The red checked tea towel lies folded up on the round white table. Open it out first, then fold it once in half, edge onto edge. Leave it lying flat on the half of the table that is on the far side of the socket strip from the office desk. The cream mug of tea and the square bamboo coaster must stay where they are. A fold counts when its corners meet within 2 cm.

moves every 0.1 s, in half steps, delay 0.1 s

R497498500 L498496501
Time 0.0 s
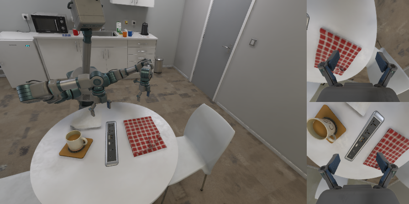C535 R440643419500600500565500576096e363606401 L499661488500600499565500576096e499620568

R497490503e511514491 L496490501e506510492
R495474504499500498500e520524483 L496474501499500498500e512520487
R494458502e524524482 L496458501e513518484
R494446502499500498500e529516488 L495446504499500498500e509510479
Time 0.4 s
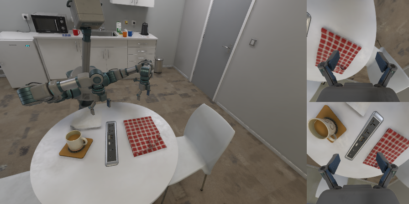C535 R439640419501600499565500576096e364608399 L498657488501600499565501576096e500622567

R497448503e526504496 L497448503e504498481
R498458501e521496500 L497458500e500492482
R500462500e518492503 L497462500e500488482
R498464501e515490503 L497464500e499488483
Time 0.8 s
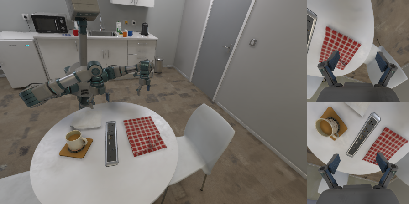C535 R439629419501600499565500576096e368608398 L498647488501600498565501576096e501622564

R497462500e515488506 L497462500e497490481
R499466498e512486505 L499466498e497492481
R499474498e508480506 L500472500503500500500e497494481
R502480499501500502500e502478506 L500480500e497496484
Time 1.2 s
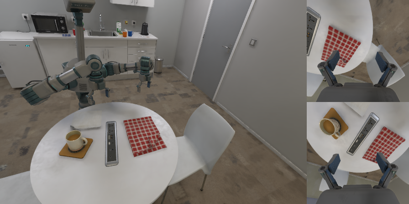C535 R439622419501600499565500576096e370605399 L498639488501600498565501576096e500619562

R500494500 L499494498
R500500500 L499500498500500500500
hold
hold
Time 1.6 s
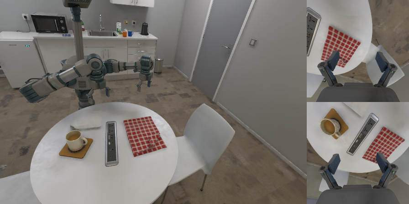C535 R440622419500600500565500576096e370602399 L499639488500600500565500576096e500619560

hold
B500501499
B502506494
B504515485
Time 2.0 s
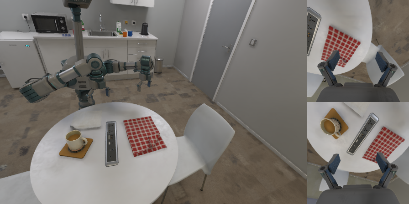C535 R439621419501600500565500576096e370602400 L499638487501600499565500576096e501619560

B507525475
B509535466
B512543458
B514550451
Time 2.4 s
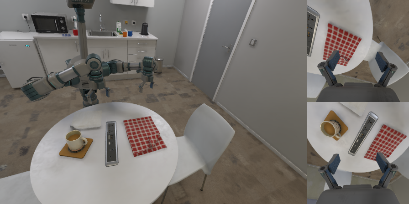C535 R440621420501600500573499569096e371602408 L506638482501600500572500569096e516619555

B516555445
B517558440
B519561437
B520564435
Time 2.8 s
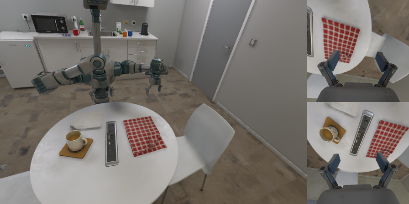C535 R443621422500600500582500557096e371602419 L518638474500600499582500557096e534619546

B521565434
B520564435
B519562437
B517559441
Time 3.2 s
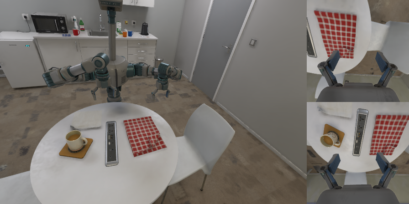C535 R446621424500600500592500539096e374602435 L529638459500600499592500540096e560619526

B516554446
B514547452
B512540460
B509531468
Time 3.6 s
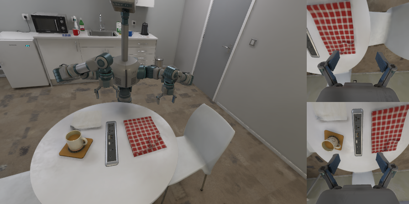C535 R449621425500600499597500524096e380602448 L537639447500600499597501525096e578619507

B506523477
B503513486
hold
hold
